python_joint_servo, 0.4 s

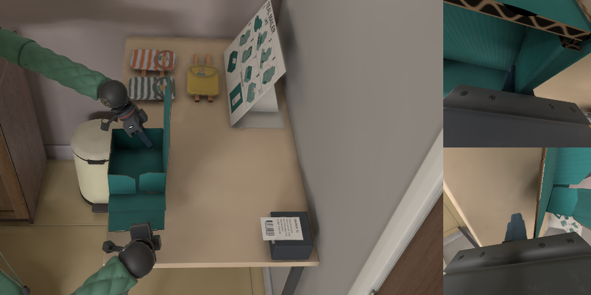R joints 20 36 -40 103 74 -56 28, 694 -76 836, 17 76 -63, -12 65 75, 0. L joints 14 48 -35 109 39 -57 41, 713 298 807, 50 -24 -83, 4 96 -26, 9. Torso joints 819. Camera 680 -881 2097, 16 65 -74, 99 -14 8
right.servo_j([0.356, 0.621, -0.697, 1.802, 1.296, -0.978, 0.494])
right.gripper.move(0.000)
left.servo_j([0.239, 0.835, -0.612, 1.902, 0.677, -0.994, 0.722])
left.gripper.move(0.009)
torso.move(0.819)

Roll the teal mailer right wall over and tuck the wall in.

right.servo_j([0.371, 0.572, -0.723, 1.780, 1.248, -0.971, 0.517])
right.gripper.move(0.040)
left.servo_j([0.286, 0.796, -0.682, 1.923, 0.458, -1.170, 0.757])
left.gripper.move(0.005)
